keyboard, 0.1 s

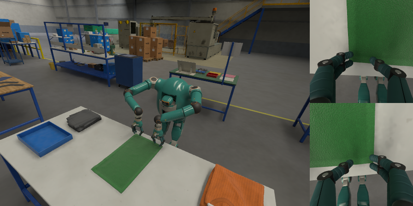R -117 866 1092, -4 100 3, -84 -5 54, 38, tips 0 -28 146, 12 27 146, -12 27 146. L 66 869 968, 3 100 -3, -84 4 55, 38, tips 0 28 145, 12 -27 147, -12 -27 146. Base. Camera 909, 2 45 89, 100 -5 0

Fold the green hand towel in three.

R> f5 x1 L> f5
